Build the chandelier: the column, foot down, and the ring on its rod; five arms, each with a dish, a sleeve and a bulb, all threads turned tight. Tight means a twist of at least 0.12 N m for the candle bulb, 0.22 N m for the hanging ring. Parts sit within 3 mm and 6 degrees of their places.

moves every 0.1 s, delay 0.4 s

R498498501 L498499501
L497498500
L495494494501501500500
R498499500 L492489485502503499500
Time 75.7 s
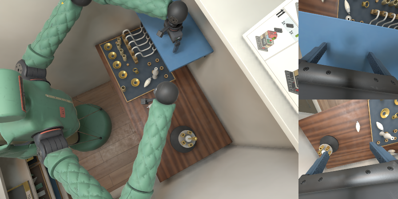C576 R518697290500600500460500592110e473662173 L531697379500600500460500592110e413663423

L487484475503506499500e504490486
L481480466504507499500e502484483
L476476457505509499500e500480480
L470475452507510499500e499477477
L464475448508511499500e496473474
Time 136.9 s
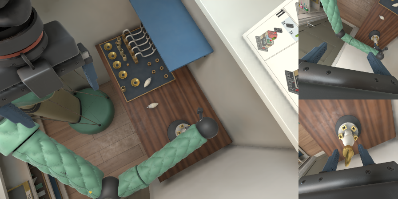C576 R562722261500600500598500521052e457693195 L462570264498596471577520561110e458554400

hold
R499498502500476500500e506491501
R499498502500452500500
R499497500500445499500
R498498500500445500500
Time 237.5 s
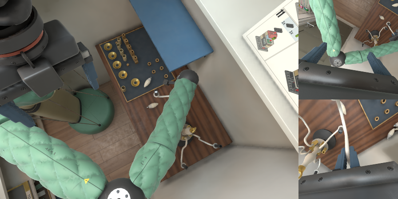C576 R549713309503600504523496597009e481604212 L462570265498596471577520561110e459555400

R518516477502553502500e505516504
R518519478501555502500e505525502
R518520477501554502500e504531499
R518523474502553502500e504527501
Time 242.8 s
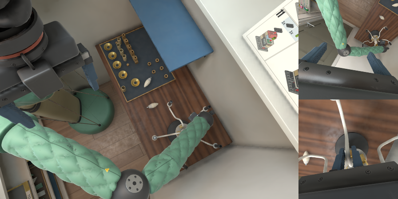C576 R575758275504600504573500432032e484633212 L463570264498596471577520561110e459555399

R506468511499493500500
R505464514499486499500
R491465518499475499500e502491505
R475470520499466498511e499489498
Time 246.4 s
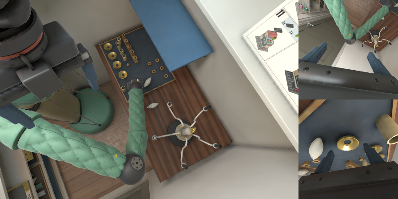C576 R479792355493587550401500485079e482674222 L462570264498596471577520561110e459555399

R498499500
R498499500500500500479
hold
hold
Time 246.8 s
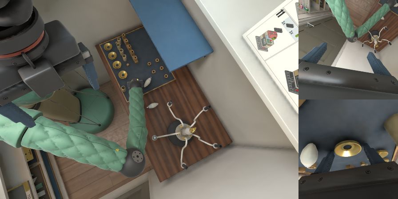C576 R479796357493586550401500485079e482678225 L463570264498596471577520561110e459555399

hold
hold
hold
hold
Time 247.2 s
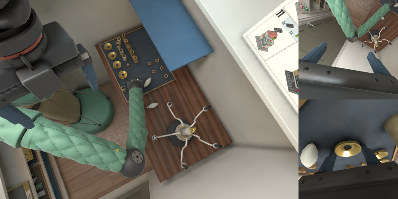C576 R479796357492586550401500485065e482678225 L462570264498596471577520561110e459555399

hold
hold
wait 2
R497499501
hold
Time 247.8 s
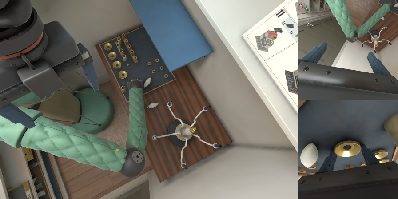C576 R479796357492586550401500485065e482678225 L462570264498596471577520561110e459555399

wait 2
R499489499500500500505
R501478496
R508469489499501500500e506472491
R516464482499502500500e505465485
R524459477500502500500e502462480
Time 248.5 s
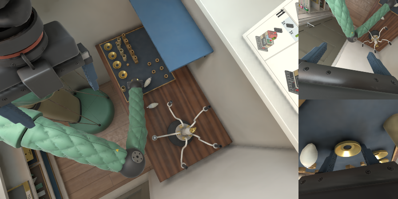C576 R479793356493586550401500485065e482677225 L463570264498596471577520561110e459555399

R528457475500503500500e500460478
R531456474499503500500e497462476
R531456475499503500500e495466478
R532457476500504500500e492470476
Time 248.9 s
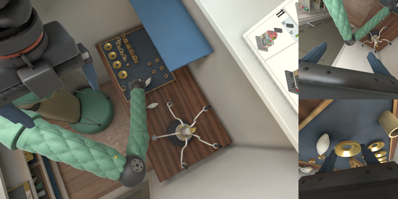C576 R486779349494587550401500487065e482664216 L462570264498596471577520561110e459555399

R534457475500504500500e490474476
R534459474499503499500e489477477
R535460474499503499500e488482478
R536462473500504500500e488485480
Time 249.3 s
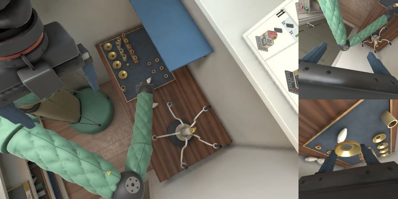C576 R502758336497587550400500494065e480647205 L463570264498596471577520561110e459555399

R537465472500504500500
R539469471500503499500
R539474471499503499500
R531484475499502500500
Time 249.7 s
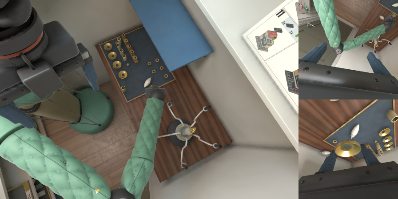C576 R518741323500587550400501499065e474637194 L462570264498596471577520561110e459555399

R524493480500502500500e499505499
R515500486
R508502492
R502502497
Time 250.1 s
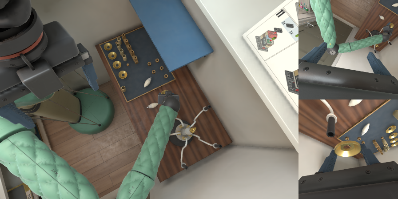C576 R533733312502587549400501502065e469634187 L462570264498596471577520561110e459555400

hold
R498498500
hold
hold
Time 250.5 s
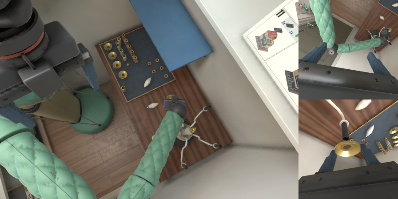C576 R538734307503587549400501504065e468635186 L463570264498596471577520561110e459555400

hold
R499498502
hold
R499498502
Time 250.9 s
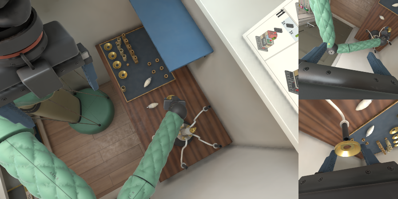C576 R538734307503587549400501504065e468635186 L462570264498596471577520561110e459555400

hold
hold
hold
R498505501
R498512501
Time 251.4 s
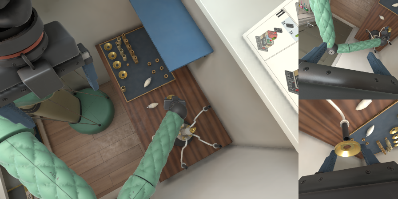C576 R538733307503587549400501504065e468635186 L463570264498596471577520561110e459555400

R499514501
R499513501
R498511501e505508507
R498509501
R498504501
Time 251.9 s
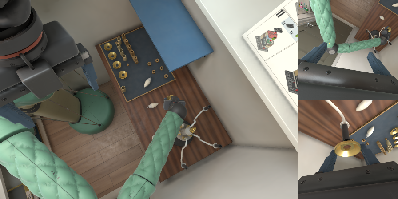C576 R538738307503587549400501504065e468638187 L462570264498596471577520561110e459555400

hold
hold
R499506501
R499514501
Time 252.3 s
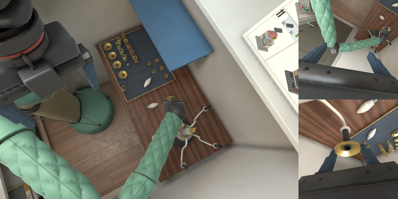C576 R538743307503587549400501504065e469639188 L463570264498596471577520561110e459555400

R499521501
R499523501
R498520500e506514510
R498513500500500500515e506511510
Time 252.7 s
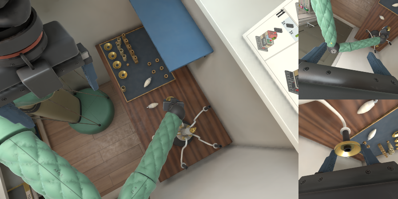C576 R538746307503587549400501504065e470641189 L462570264498596471577520561110e459555400

R498505501e504510507
R498501501
hold
hold
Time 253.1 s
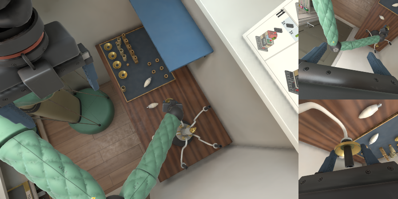C576 R538755307503587549400501504065e471645191 L463570264498596471577520561110e459555400

hold
hold
R499490499
R498482498
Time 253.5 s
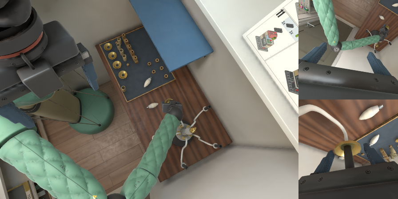C576 R538756307503587549400501503080e471646191 L462570264498596471577520561110e459555400

R497483505499499500500
R494489515499497501500
R487493527498492500500e514503520
R477498537498487498500e517502525
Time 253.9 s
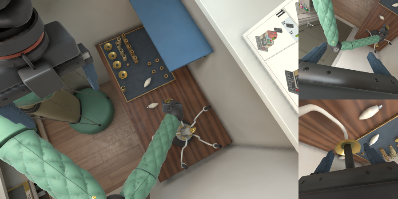C576 R538752306502587549400501503080e470644189 L463570264498596471577520561110e459555400

R465503540498483497500e517507527
R455508538498479497500e514511524
R448512534499477497500e512514522
R446514528500478498500e510515520
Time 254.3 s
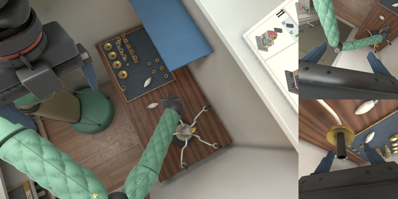C576 R531750319496588547401502488080e475642196 L463570264498596471577520561110e459555400

R445515526500477498500e510518522
R446516526501477498500e510518523
R447519527501479499500
R447520529501480500500
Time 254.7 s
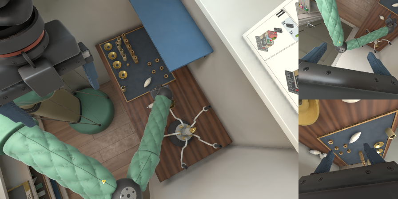C576 R512755332486589543409505460080e480645204 L462570264498596471577520561110e459555399

R450521531501483501500e510524531
R452521532500486502500e511523537
R455523534499490503500e510526541
R458525536499494504500e507531542
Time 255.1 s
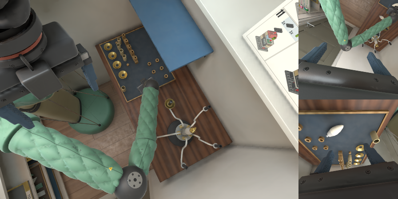C576 R486765345473589537430508430080e484653215 L462570264498596471577520561110e459555399

R462527533498497505500e504532540
R464530530498498504500e501533538
R474525521499499502500e499526527
R481519513e498519518
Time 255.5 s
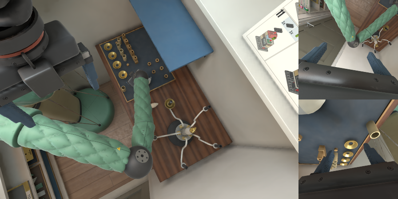C576 R467776361463587532439503420080e489663233 L462570264498596471577520561110e459555399

R490510506
R496502502500500500500
hold
hold
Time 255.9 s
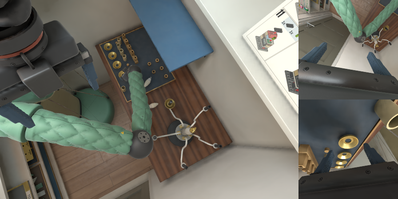C576 R457787369460587530441500420080e489673245 L462570264498596471577520561110e459555399

hold
hold
R496508504
R492516506
R490519506
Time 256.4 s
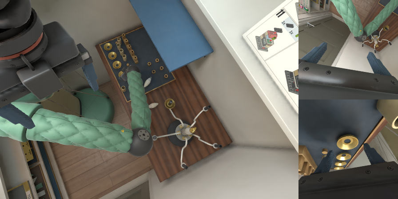C576 R457787369460587530441500420080e489673246 L462570264498596471577520561110e459555399

R490517506
R494510504
R498503502
hold
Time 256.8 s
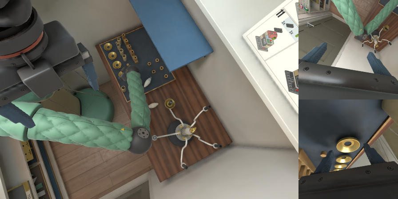C576 R454793371460587530441500420080e488678249 L462570264498596471577520561110e459555399

R498499500500500500479
Re500500502
hold
hold
hold
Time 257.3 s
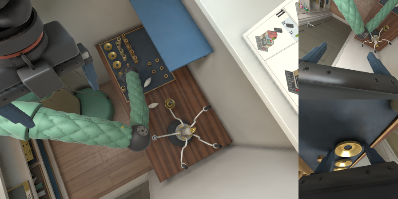C576 R453796371460586530441500420080e488681250 L462570264498596471577520561110e459555399

hold
hold
hold
R500488499
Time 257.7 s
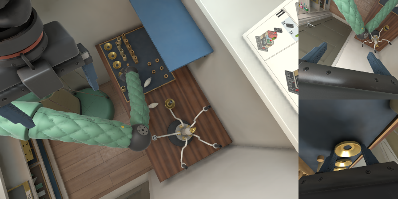C576 R453796371460586530441500420064e488680251 L462570264498596471577520561110e459555399

R502476496
R508466485500499499500
R513461472499497499500e503472470
R518461461499493498500e501468464
R519465456499488498500e498471463
R521468453499485497500e496471464
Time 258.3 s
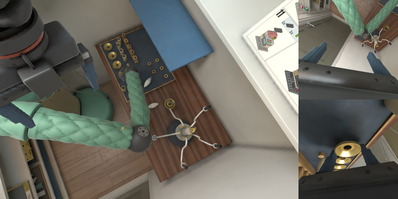C576 R454789370460587530441500419064e489674245 L463570264498596471577520561110e459555399

R523471451498484497500e494473466
R523472451498483497500e492475467
R523474451498481497500e492476471
R524474449498480498500e491476472
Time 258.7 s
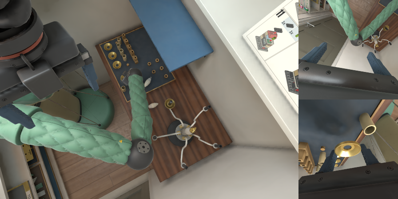C576 R464772349460589523455502411064e489658229 L462570263498596471577520561110e459555399

R525474447497480498500e490476473
R525475448498480499500e489480475
R525476449498479500500e489481477
R525476448498479500500e489480479
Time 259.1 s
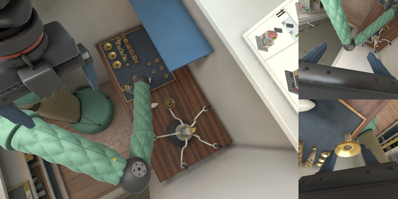C576 R473762329459591511477502403064e485646214 L463570264498596471577520561110e459555399

R525476448497479500500e489481480
R526476447497479501500e488485481
R526477448497480502500e488486482
R525478448498481503500e488486483
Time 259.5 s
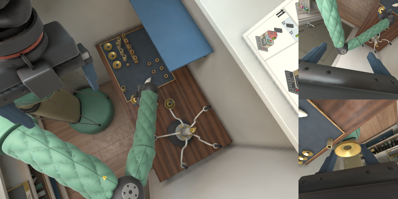C576 R486750303460591495512500401064e479635202 L462570264498596471577520561110e459555399

R526478448498482503500e485496479
R525480448498483503500e485505480
R524483448498484503500
R520486457498488503500
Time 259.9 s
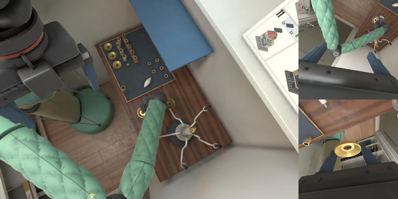C576 R496741282461590482538498408064e472627191 L463570264498596471577520561110e459555399

R516492467499492502500
R510498479500495501500
R505501489
R502501496
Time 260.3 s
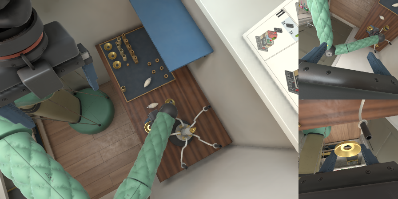C576 R508733257462588470561499421064e464626182 L462570263498596471577520561110e459555400

hold
R498499501
hold
hold
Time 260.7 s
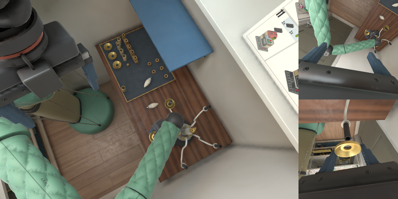C576 R512733250463587468564499423064e462627180 L463570264498596471577520561110e459555400

hold
R499509500e508504509
R498519500
R499519501
